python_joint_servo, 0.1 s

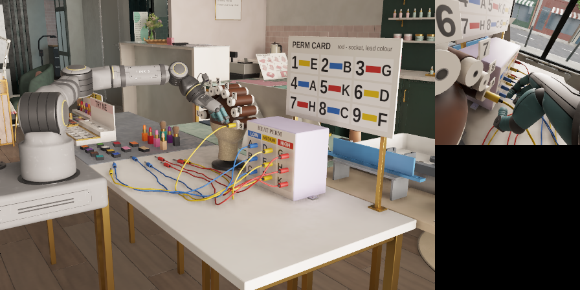R joints -62 79 -88 78 45 57 95, 623 47 182, 50 -1 -86, -2 -100 0, 12, tips 14 22 90, 14 56 92, 6 36 62. Torso joints 579. Base. Camera -203 -1170 486, 53 81 -25, 83 -55 0
arm.servo_j([-1.076, 1.380, -1.539, 1.364, 0.783, 1.001, 1.664])
arm.gripper.move(0.012)
arm.move_thumb(0.014, 0.022, 0.090)
arm.move_index(0.014, 0.056, 0.092)
arm.move_middle(0.006, 0.036, 0.062)
torso.move(0.579)
base.move(0.000, 0.000, 0.000)

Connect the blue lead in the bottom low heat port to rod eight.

arm.servo_j([-1.322, 1.331, -1.510, 1.659, 0.840, 0.810, 1.478])
arm.gripper.move(0.011)
arm.move_thumb(0.014, 0.023, 0.090)
arm.move_index(0.014, 0.057, 0.092)
